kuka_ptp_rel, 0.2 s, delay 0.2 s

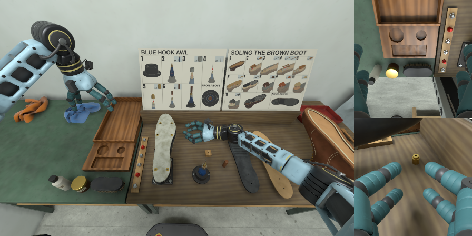R joints 41 37 -65 74 -42 38 173, 543 -45 66, 27 91 -32, 96 -28 2, 26, tips 19 -21 132, 19 21 131, -19 21 131, -19 -21 131. L joints 78 55 -58 93 -96 113 -56, 497 313 287, 0 0 -100, 0 -100 0, 112, tips 19 66 131, 19 -66 131, -19 -66 131, -19 66 131. Torso joints 727. Base. Camera 132 2 625, 67 1 -74, 2 -100 0

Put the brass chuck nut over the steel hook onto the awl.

R: PTP_REL {A1 2.04, A2 -4.13, A3 -3.33, A4 -4.81, A5 3.89, A6 -0.86, A7 -3.18}
R: GRIP(26.1)
L: PTP_REL {A1 -0.13, A2 0.11, A3 0.00, A4 0.19, A5 0.00, A6 -0.12, A7 0.07}
SET_torso({t1 1.0})
